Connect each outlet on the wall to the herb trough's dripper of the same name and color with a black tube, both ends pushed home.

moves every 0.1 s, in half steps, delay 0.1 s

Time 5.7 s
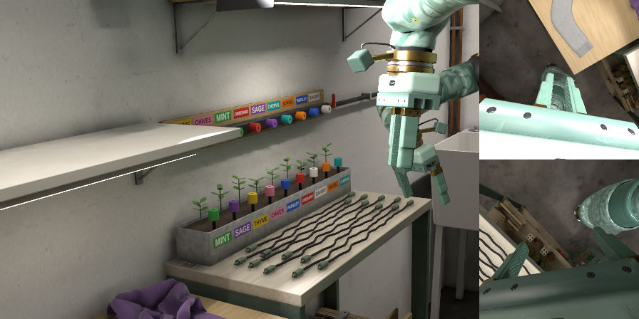C511 R600596588532594505542491410110e643527621 L552549465488599490483508598020e568483400

R451470491516422501500
R457470494515432498500e449472476
R464472495517444496500e459478479
R474478496514458496500
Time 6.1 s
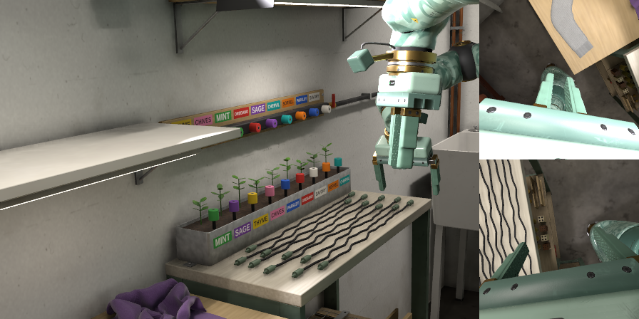C511 R588589586519592534588499453110e629520616 L552549465488599490483508598020e568483400

R481482497510470498500
R490488499504482498500
R497494500
R500498500
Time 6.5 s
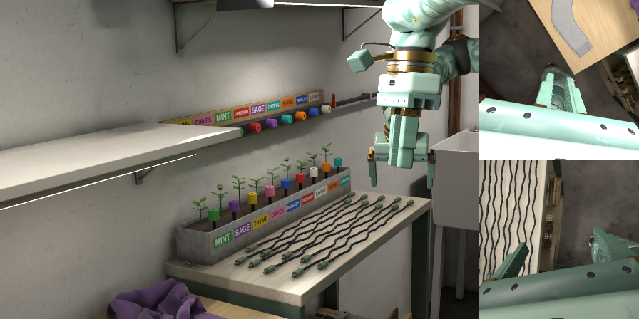C511 R585586585513589543595500470110e625516613 L552549465488599490483508598020e568483400

hold
hold
hold
B502497498
B505492495
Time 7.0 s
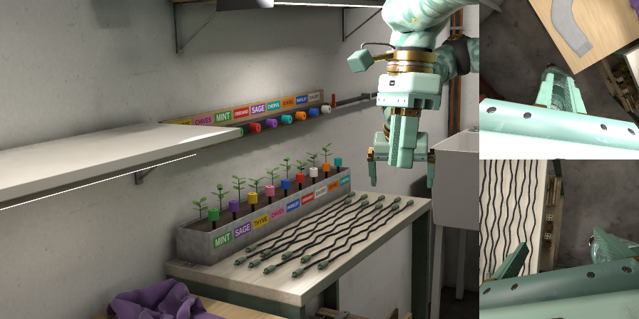C511 R585586585513589543596500471110e624516613 L552549465488599490483508598020e568484400

B509485490
R500502506500500500500 B512478485
B516471481
B519465477
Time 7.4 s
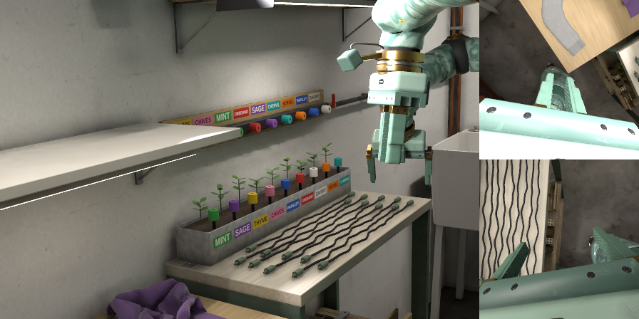C511 R586586595515589543595500467110e626516620 L550549476488599491486508599020e564484408

B522461475
B524457472
R500500500 B526453470
B526452468
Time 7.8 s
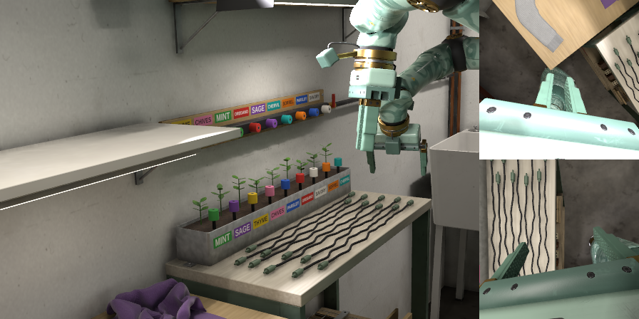C511 R590586616517589542592500461110e633516640 L546549499487599491493508599020e555484433

B527452468
B527451468
B526453469
B524455471
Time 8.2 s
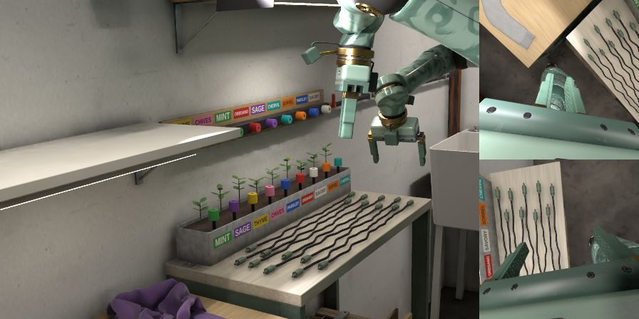C511 R599586648522589540588500452110e643516664 L544549536487599493503508600020e547483466

B522459473
B520464476
B517470480
B514477485
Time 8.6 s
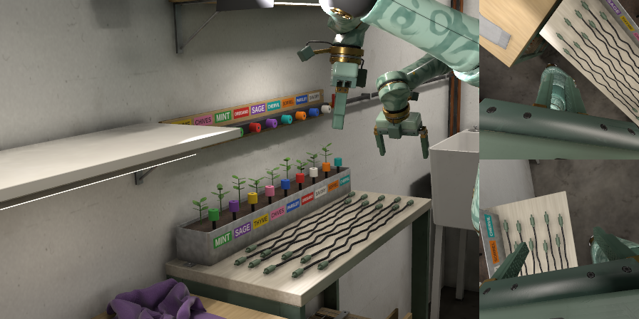C511 R608586671524589538584500446110e653516684 L545549564486599493511508599020e542483494

B510483489
B506490493
hold
hold
